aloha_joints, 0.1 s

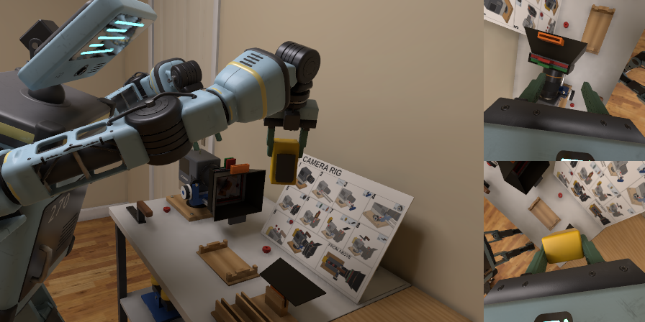R joints 126 -8 -71 29 -82 102 -48, 589 32 1237, 0 28 -96, 100 1 1, 58. L joints 152 74 -105 129 -80 92 -1, 387 331 1170, 33 -1 -94, -78 -57 -27, 70. Torso joints 469. Base. Camera 483 -847 1474, 1 96 -29, 100 1 6
[2.645, 1.297, -1.839, 2.253, -1.393, 1.602, -0.024, 0.64, 2.203, -0.135, -1.248, 0.503, -1.434, 1.787, -0.844, 0.53, 0.469, 0.000, 0.000, 0.000]

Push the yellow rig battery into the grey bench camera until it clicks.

[2.645, 1.301, -1.840, 2.253, -1.394, 1.602, -0.027, 0.64, 2.205, -0.139, -1.248, 0.498, -1.434, 1.788, -0.845, 0.43, 0.469, -0.006, 0.020, 0.032]
